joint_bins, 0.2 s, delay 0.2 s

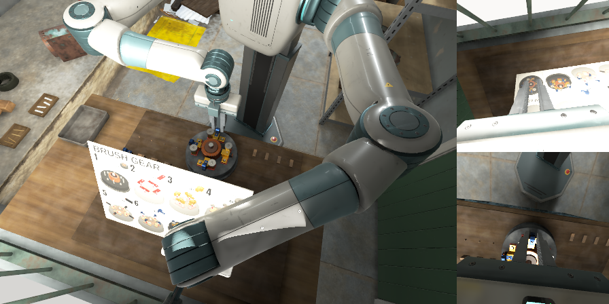R joints 86 4 -93 116 -95 88 92, 412 86 110, 0 0 -100, -32 95 0, 20. L joints 99 33 -105 67 -79 83 -129, 750 300 165, 0 0 -100, 32 -95 0, 20. Torso joints 737. Base. Camera 729 333 746, -37 -23 -90, -58 81 3

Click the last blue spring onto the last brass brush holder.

133 131 133 129 135 131 132 39 128 128 128 128 128 128 128 40 128 128 128 128
